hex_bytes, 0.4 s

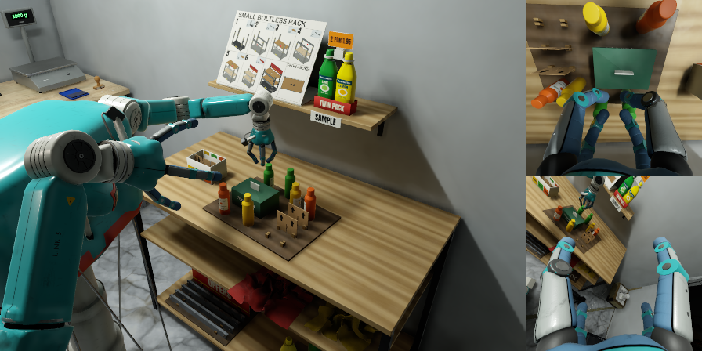R -140 345 595, 54 46 71, 81 -4 -58, 126, tips 0 -73 123, 72 0 123, 0 72 123, -72 0 123. L -10 701 1241, 1 100 0, -100 1 -7, 26, tips 0 20 123, 19 0 123, 0 -20 123, -20 0 123. Base. Camera 905, -1 52 85, 100 1 0

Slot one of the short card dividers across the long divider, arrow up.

800800800800800800000800800800800800800800800800800800800B6E4E178980F80C824CB8800800800800800800800800800800800800800800800
